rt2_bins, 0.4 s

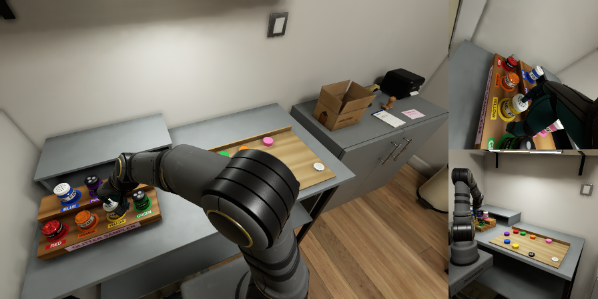R 411 297 956, 2 3 -100, 59 81 4, 30, tips 13 10 104, 12 70 105, 5 36 62. Base. Camera 12 127 1485, 65 -27 -71, -38 -93 0

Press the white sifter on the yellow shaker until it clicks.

0 126 76 140 128 128 109 152 128 128 128 128 129 128 128 128 128 128 128 128
